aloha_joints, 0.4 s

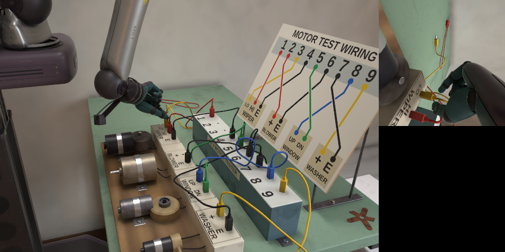R joints 27 64 -15 132 -74 -76 -75, 377 -48 97, 77 -2 -64, 2 100 0, 9, tips 15 30 124, 15 64 125, 6 44 74, -10 41 64, -22 40 58. Torso joints 800. Base. Camera 148 -930 489, 30 85 -43, 94 -33 0
[0.468, 1.109, -0.258, 2.300, -1.287, -1.322, -1.310, 0.10, 0.015, 0.030, 0.124, 0.015, 0.064, 0.125, 0.006, 0.044, 0.074, -0.010, 0.041, 0.064, -0.022, 0.040, 0.058, 0.800, 0.000, 0.000, 0.000]

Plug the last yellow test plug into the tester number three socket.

[0.310, 0.862, -0.259, 2.403, -1.281, -1.112, -0.977, 0.09, 0.015, 0.030, 0.124, 0.015, 0.063, 0.125, 0.006, 0.044, 0.073, -0.010, 0.040, 0.066, -0.021, 0.039, 0.060, 0.800, 0.000, 0.000, 0.000]
